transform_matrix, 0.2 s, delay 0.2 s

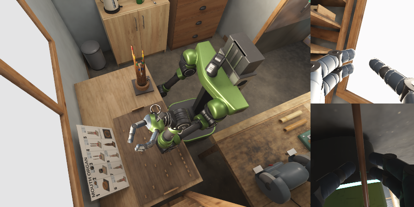R 333 -197 160, -74 -4 -68, -5 -99 11, 18, tips 0 -18 145, 12 17 147, -12 17 147. L 594 365 1352, 76 56 33, 54 -83 15, 18, tips 0 18 146, 12 -17 146, -12 -17 147. Base. Camera 559 502 1911, -12 -43 -90, -96 28 0
right matrix: 0.676 -0.050 -0.735 0.333 -0.118 -0.992 -0.041 -0.197 -0.728 0.114 -0.676 0.160; gripper: 0.018; thumb: 0.000 -0.018 0.145; index: 0.012 0.017 0.147; middle: -0.012 0.017 0.147
left matrix: -0.354 0.540 0.764 0.594 -0.064 -0.829 0.556 0.365 0.933 0.148 0.327 1.352; gripper: 0.018; thumb: 0.000 0.018 0.146; index: 0.012 -0.017 0.146; middle: -0.012 -0.017 0.147
base: 0.000 0.000 0.000

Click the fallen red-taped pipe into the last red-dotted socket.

right matrix: 0.676 -0.050 -0.735 0.333 -0.118 -0.992 -0.041 -0.197 -0.727 0.114 -0.677 0.159; gripper: 0.010; thumb: 0.000 -0.014 0.145; index: 0.012 0.013 0.147; middle: -0.012 0.011 0.147
left matrix: -0.354 0.540 0.764 0.594 -0.064 -0.829 0.556 0.365 0.933 0.148 0.328 1.352; gripper: 0.019; thumb: 0.000 0.018 0.145; index: 0.012 -0.017 0.147; middle: -0.012 -0.017 0.146
